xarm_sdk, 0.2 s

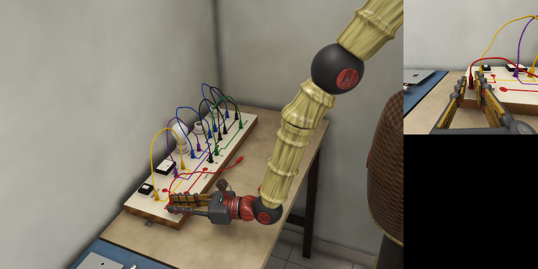R 682 310 65, 97 15 -17, 15 -99 0, 21. Base. Camera 145 1004 878, 43 -71 -55, -88 -46 -9
arm.set_servo_cartesian([682.1, 310.2, 64.6, -178.9, -80.4, 7.5])
arm.set_gripper_position(137)
base.move(0.0, 0.0, 0.0)

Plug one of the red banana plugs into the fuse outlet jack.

arm.set_servo_cartesian([683.5, 309.1, 66.5, -179.2, -80.0, 7.8])
arm.set_gripper_position(175)
base.move(0.1, 0.0, 0.0)
